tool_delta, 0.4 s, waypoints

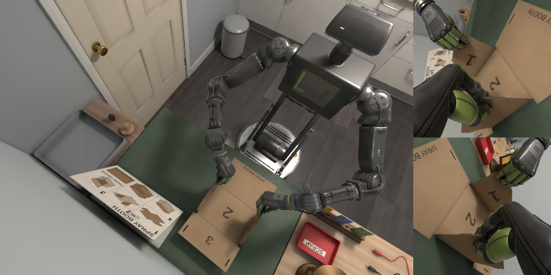R 92 1042 254, -31 86 -42, 80 -1 -61, 0, tips 16 33 123, 22 46 124, 4 47 125, -12 47 121, -28 49 109. L 267 1040 124, -33 85 -42, 80 1 -61, 0, tips 16 -32 124, 25 -44 124, 5 -46 124, -12 -46 121, -28 -49 109. Base. Camera 1177, 2 91 40, 100 -3 0

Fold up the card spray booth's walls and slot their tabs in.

R552500488500469500500t501518494i498492496m501494496r500500501l500500500 L553502488500470500500t500481493i494510495m500501499r500501499l500499500 B500500500
